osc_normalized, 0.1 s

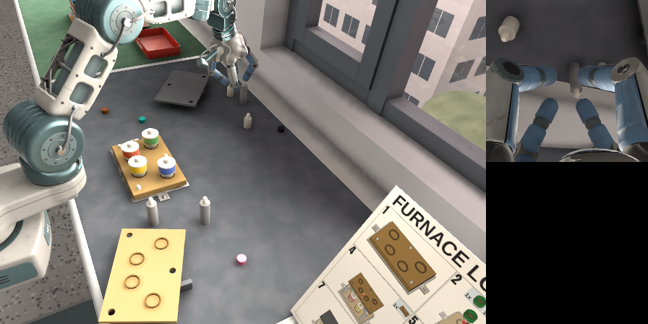R 746 225 119, 32 15 -94, 38 88 27, 39, tips 0 -29 157, 29 0 157, 0 29 157, -29 0 157. Base. Camera 245 -673 667, 40 65 -64, 88 -48 6

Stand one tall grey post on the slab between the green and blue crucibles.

[0.091, 0.061, -0.012, -0.003, -0.022, 0.033, 0.51, 0.000, 0.000, 0.000, 0.000, 0.000, 0.000, 0.000, 0.000, 0.000, 0.000, 0.000, 0.000, 0.000, 0.000, 0.000]
